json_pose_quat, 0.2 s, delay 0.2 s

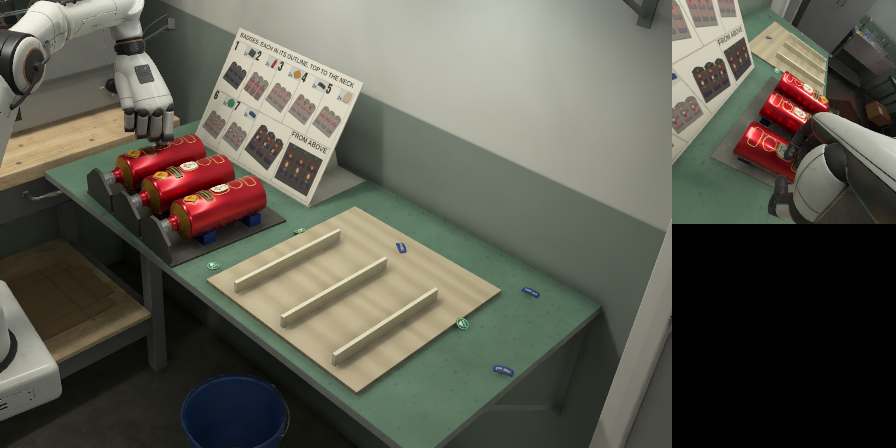R 587 360 107, 0 25 -97, -1 -97 -25, 16, tips 24 40 155, 24 93 156, 9 61 105, -14 57 94, -31 55 84. Base. Camera -87 -1138 949, 53 65 -55, 80 -60 7
{"arm": {"position": [0.587, 0.360, 0.107], "rotation": [0.126, -0.992, 0.007, -0.001], "gripper": 0.016, "thumb": [0.024, 0.040, 0.155], "index": [0.024, 0.093, 0.156], "middle": [0.009, 0.061, 0.105], "ring": [-0.014, 0.057, 0.094], "little": [-0.031, 0.055, 0.084]}, "base": [0.000, 0.000, 0.000]}

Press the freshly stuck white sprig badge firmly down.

{"arm": {"position": [0.587, 0.353, 0.105], "rotation": [0.127, -0.992, 0.006, -0.001], "middle": [0.009, 0.061, 0.104], "ring": [-0.014, 0.057, 0.093], "little": [-0.030, 0.055, 0.084]}}
